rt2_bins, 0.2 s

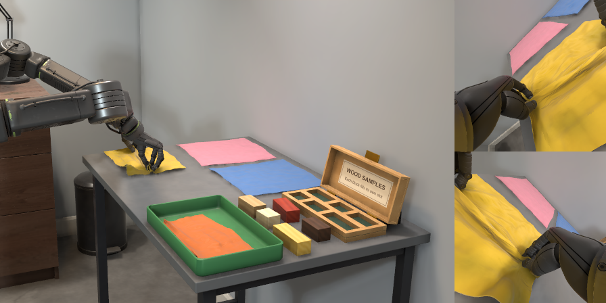R 597 38 813, 2 0 -100, 100 -4 2, 0, tips 12 31 104, 19 40 105, 3 43 102, -11 39 102, -23 40 92. L 608 222 812, 1 0 -100, -100 5 -1, 0, tips 18 -44 100, 18 -54 104, 3 -38 104, -10 -43 102, -24 -63 92. Base. Camera -101 -1665 1412, 47 84 -29, 87 -49 2

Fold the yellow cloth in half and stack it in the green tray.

0 128 128 130 128 128 128 254 128 128 128 128 128 128 128 128 128 128 128 128 128 128 128 128 128 130 128 128 128 255 128 128 128 128 128 128 128 128 128 128 128 128 128 129 128 128 128 128
